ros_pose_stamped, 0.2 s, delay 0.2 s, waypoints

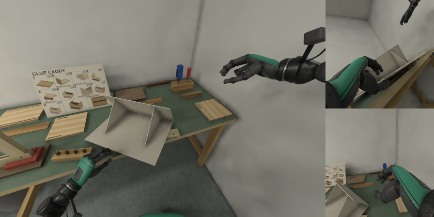R 489 -228 375, 25 72 -64, 96 -7 29, 28, tips 15 25 124, 24 68 126, 6 69 125, -10 40 66, -21 39 60. L 350 248 44, 73 -50 -46, -41 21 -89, 30, tips 15 -25 125, 24 -69 125, 6 -69 125, -10 -40 66, -21 -39 60. Base. Head 0 39. Camera 103 0 558, 75 0 -66, 0 -100 0
right_pose: {position: {x: 0.4891, y: -0.2282, z: 0.3749}, orientation: {x: -0.622, y: -0.660, z: -0.384, w: 0.176}}
right_gripper: {position: 0.0278}
right_thumb: {thumb_x: 0.0148, thumb_y: 0.0254, thumb_z: 0.1241}
right_index: {index_x: 0.0239, index_y: 0.0678, index_z: 0.1255}
right_middle: {middle_x: 0.0063, middle_y: 0.0686, middle_z: 0.1251}
right_ring: {ring_x: -0.0099, ring_y: 0.0404, ring_z: 0.0663}
right_little: {little_x: -0.0212, little_y: 0.0392, little_z: 0.0596}
left_pose: {position: {x: 0.3500, y: 0.2479, z: 0.0443}, orientation: {x: -0.422, y: 0.744, z: -0.464, w: 0.230}}
left_gripper: {position: 0.0296}
left_thumb: {thumb_x: 0.0150, thumb_y: -0.0246, thumb_z: 0.1246}
left_index: {index_x: 0.0238, index_y: -0.0695, index_z: 0.1252}
left_middle: {middle_x: 0.0064, middle_y: -0.0689, middle_z: 0.1250}
left_ring: {ring_x: -0.0098, ring_y: -0.0401, ring_z: 0.0661}
left_little: {little_x: -0.0213, little_y: -0.0393, little_z: 0.0598}
base: {forward: 0.0000, left: 0.0000, turn_left: 0.000}
head: {pan: 0.002, tilt: 0.680}

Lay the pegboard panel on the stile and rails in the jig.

right_pose: {position: {x: 0.4893, y: -0.2289, z: 0.3746}, orientation: {x: -0.622, y: -0.661, z: -0.381, w: 0.175}}
right_thumb: {thumb_x: 0.0153, thumb_y: 0.0243, thumb_z: 0.1243}
right_index: {index_x: 0.0234, index_y: 0.0686, index_z: 0.1250}
right_middle: {middle_x: 0.0062, middle_y: 0.0682, middle_z: 0.1251}
right_ring: {ring_x: -0.0099, ring_y: 0.0396, ring_z: 0.0665}
right_little: {little_x: -0.0211, little_y: 0.0392, little_z: 0.0594}
left_pose: {position: {x: 0.3628, y: 0.2450, z: 0.0400}, orientation: {x: -0.423, y: 0.743, z: -0.466, w: 0.226}}
left_gripper: {position: 0.0299}
left_thumb: {thumb_x: 0.0151, thumb_y: -0.0246, thumb_z: 0.1246}
left_index: {index_x: 0.0238, index_y: -0.0696, index_z: 0.1252}
left_middle: {middle_x: 0.0064, middle_y: -0.0691, middle_z: 0.1250}
left_ring: {ring_x: -0.0097, ring_y: -0.0401, ring_z: 0.0666}
left_little: {little_x: -0.0206, little_y: -0.0386, little_z: 0.0592}
base: {forward: -0.0001, left: 0.0005, turn_left: 0.000}
head: {pan: 0.003, tilt: 0.680}
